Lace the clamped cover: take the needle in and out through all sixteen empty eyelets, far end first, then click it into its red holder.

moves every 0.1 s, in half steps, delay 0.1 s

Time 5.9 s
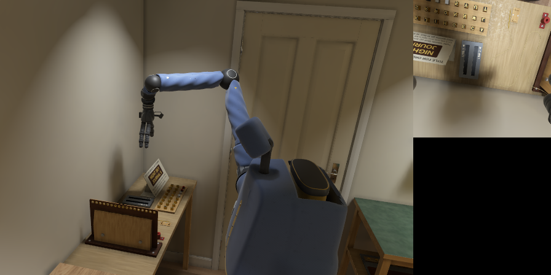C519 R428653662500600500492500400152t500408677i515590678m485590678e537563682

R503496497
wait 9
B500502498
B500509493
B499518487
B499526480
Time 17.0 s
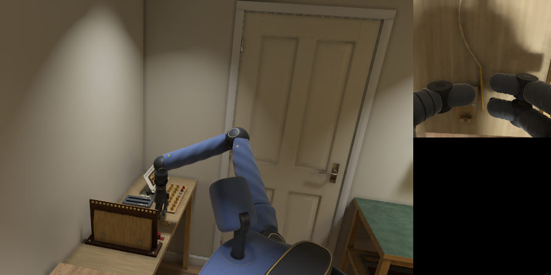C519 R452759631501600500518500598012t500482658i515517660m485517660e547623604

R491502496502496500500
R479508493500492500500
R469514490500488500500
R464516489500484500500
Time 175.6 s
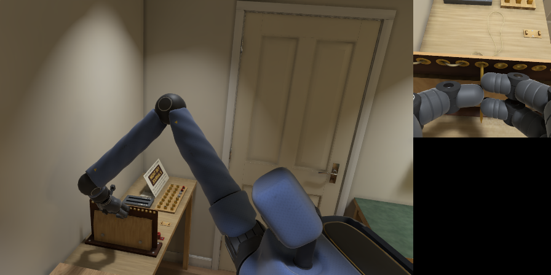C519 R407718569511579561598501481000t500490658i515508659m485509660e473573534

R491488436487510509500
R489464421480518516500t500503498i500498499m500497499
R489448413475526518500i500497499
R488444406474532520500t500504498
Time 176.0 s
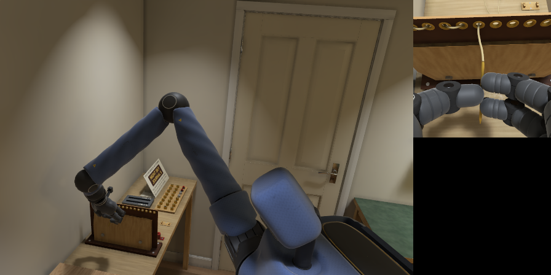C519 R404713553510587549595507469000t500490658i515508659m485508660e479570536

R487450404475542518500i500496498m500497498
R484456405473552516500i500497498m500497499
R482458405474558514500t500503499i500498499m500498500e506510516
R484460405474560514500e507492498
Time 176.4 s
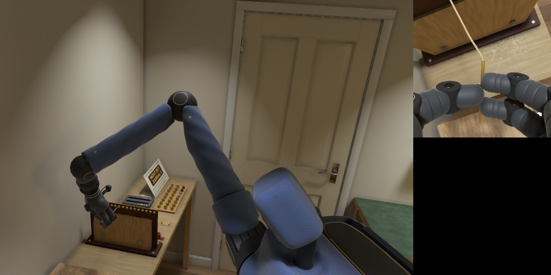C519 R401703532511595529576510436000t500490658i515508660m485508660e483570540

R488462406476560515500i500497498m500498499e511498505
R489460404476562515500e519520530
R488460406474562514500t500504498i500496498m500497498
R487464412474562514500
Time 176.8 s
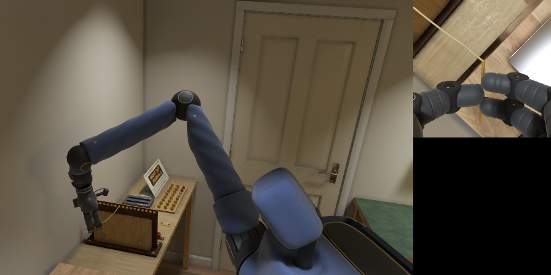C519 R398696512508599508539504408000t500491659i515508660m485508660e488572544

R489468421476562515500t500505497i500495497m500496498
R495472437480564514500
R505486481489564510500t500506496i500494496m500495497
R512504526499564506500e529540542
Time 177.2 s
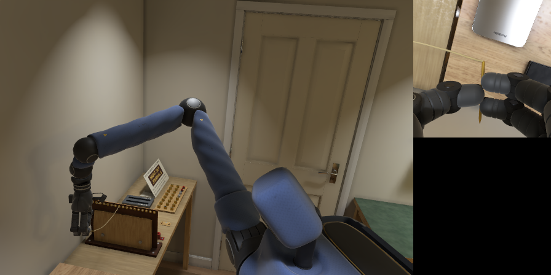C519 R396691500498600494493494400000t500491659i515508660m485508660e494581554

R518516558505566503500e532510522
R522520576508566500500t500507496i500493496m500494497e530502514
R523520582511566499500e526492504
R523524582511566499500e519486499
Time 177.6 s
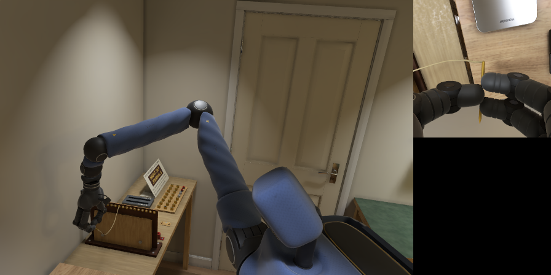C519 R399695513496600499452497412000t500491659i515508660m485508660e499582558

R523520582513566499500e514496503
R523522582513564499500e508506508
R523524582513564499500e502486492
R521522580512564501500e497484489
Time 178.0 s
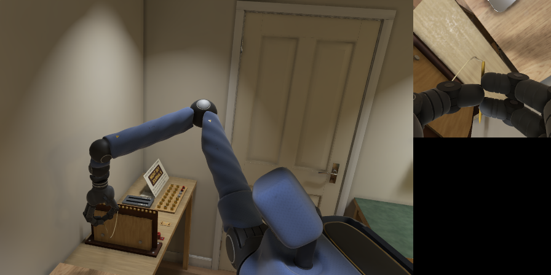C519 R404702534499600509413504451000t500491659i515508660m485508660e504580558

R519522573512558501500e497506503
R519526566510550502500e498526516
R518530562509544504500e500530518
R515528557509540506500
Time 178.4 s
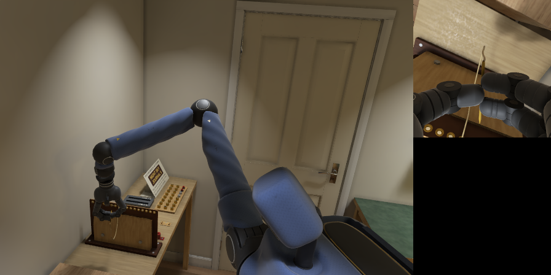C519 R408708550502599516401504489000t500491659i515508660m485508660e505582560

R513528548509536506500e496518509
R513526547507534504500e486492490
R511518538507526504500e486492490
R508510525505518503500e493506502
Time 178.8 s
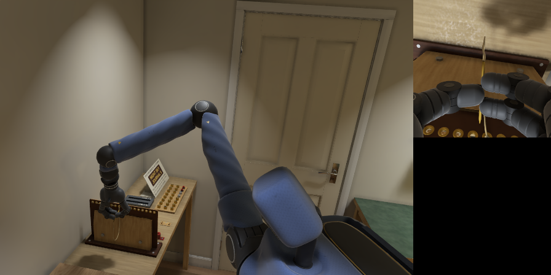C519 R410714559504598519401502512000t500491659i515508660m485508660e504583560

R505506512m500495497e497512505
Rt500505497i500494496m500496498
hold
R503494497
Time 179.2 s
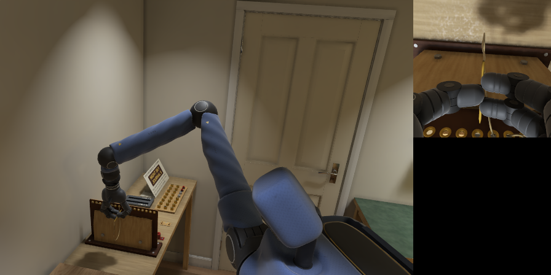C519 R410715562504598521402500518000t500491659i515508660m485508660e504583560

hold
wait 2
R505496497
hold
hold
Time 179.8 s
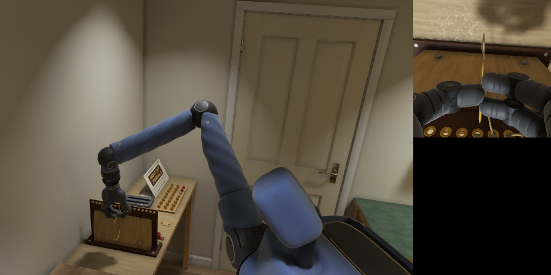C519 R410715561504598521402500518000t500491659i515508660m485508660e505582560

hold
hold
R502492507t500507496i500492495m500494497
R505490514502502500500t500508495
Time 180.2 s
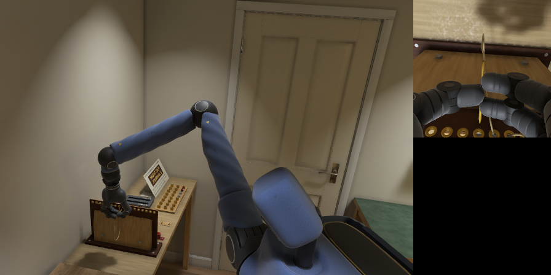C519 R410715562504598521402500518000t500491659i515508660m485508660e505582560

R508492518506502500500
R509494521511500499500
R506498518519500497500
R505500512530500495500
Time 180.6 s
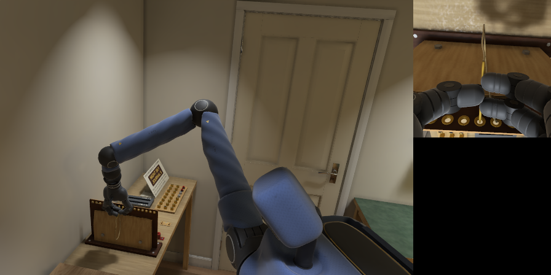C519 R411714567505596529402500518000t500491659i515508660m485508660e502580557

R502504507537500493500i500491495
R502504507539500493500
R503506505541500494500i500491494
R506504508539500493500e401492432
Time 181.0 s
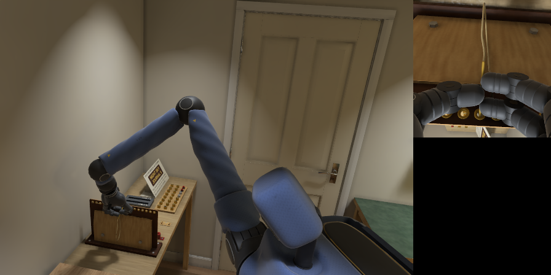C519 R412715570510584554402500518000t500491659i515508660m485508660e486576546

R506504508537500493500t500510494i500492495m500492495
R505502505532500494500t500509495i500492496m500493496
R503504503524500496500
R503502503517500498500i500493496
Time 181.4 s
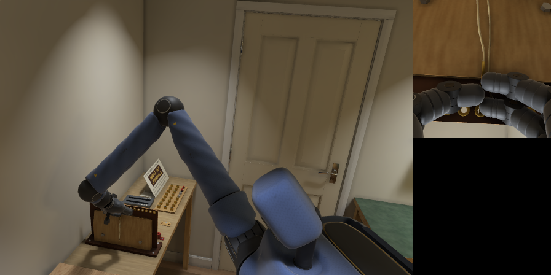C519 R412716572514568572402500519000t500491659i515508660m485508660e468575533

Rt500507496i500494497m500494497
Rt500505497i500496498m500496497
Rt500504497
Rt500505497
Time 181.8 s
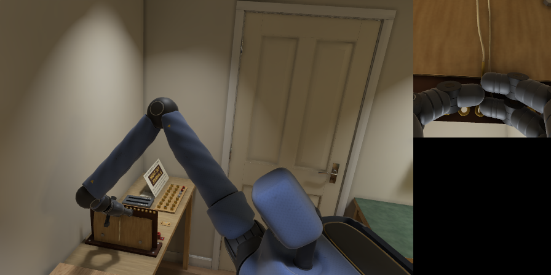C519 R412716572513566574402499518000t500491659i515508660m485508661e466576531

Ri500495498m500495497
Rt500506497
Rt500502498i500499499m500499498
Rt500496499i500505500m500504499
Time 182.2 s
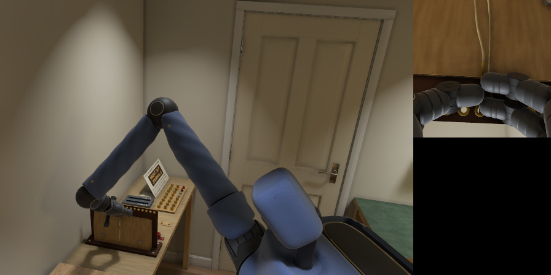C519 R412716572513566574402499518000t500490659i515508660m485508661e466576531

Rt500492500i500509500m500508499
Rt500491501i500509501m500509500
Rt500494501m500506501
hold
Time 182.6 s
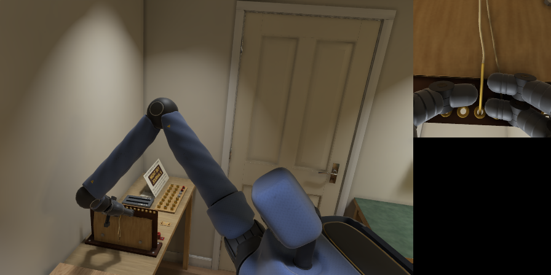C519 R412717572514566574402500518012t500482659i515516660m485516659e466576531

Rm500502501
hold
hold
R502498499
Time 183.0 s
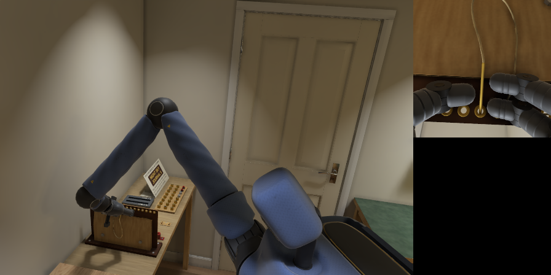C519 R412717572513566574402500518013t500481659i515517660m485517660e466576531

R502502492498500500500t500501500
R500508484496500501500
R498516475491500502500
R497522470491500502500
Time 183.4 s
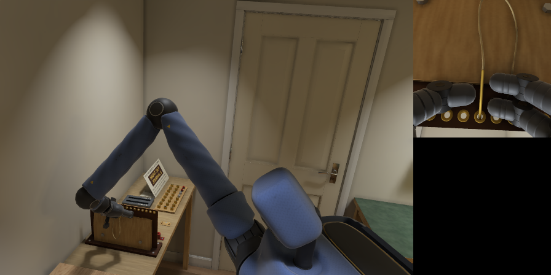C519 R412719569513568572402500518013t500482659i515517660m485517660e466577532

R498518475491500502500
R499512479
R501504488496500501500
R501500494
